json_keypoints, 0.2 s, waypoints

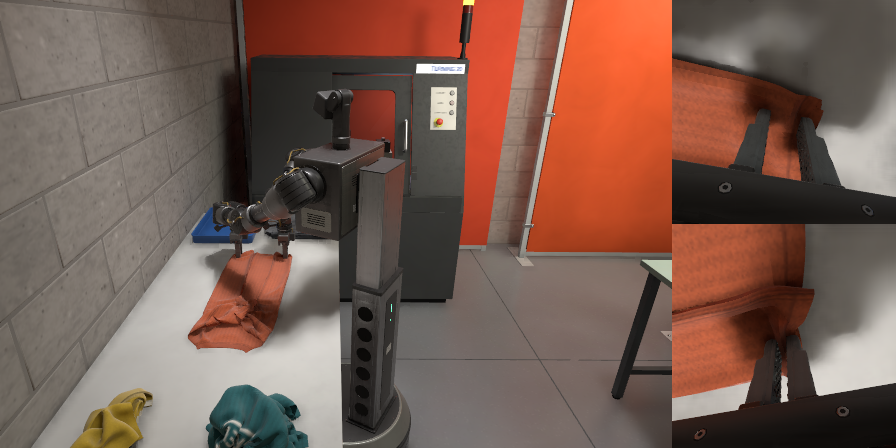R 382 -107 19, 0 -1 -100, 48 -87 0, 7. L 573 -18 18, 0 0 -100, 49 -87 0, 26. Base. Camera -688 1372 934, 44 -81 -39, -87 -48 1
{"right": {"points": [381.9, -106.6, 138.9, 375.1, -95.3, 18.8, 388.3, -119.2, 18.9]}, "left": {"points": [573.7, -17.8, 137.8, 584.5, -37.7, 17.7, 562.0, 2.7, 17.8]}, "base": [0.0, 0.0, 0.000]}

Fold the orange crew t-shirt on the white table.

{"right": {"points": [382.1, -107.7, 136.5, 375.8, -96.4, 16.4, 388.3, -119.7, 16.5]}, "left": {"points": [579.8, -27.1, 143.4, 592.5, -50.7, 21.9, 560.7, 7.1, 25.3]}, "base": [-0.1, 0.0, -0.001]}
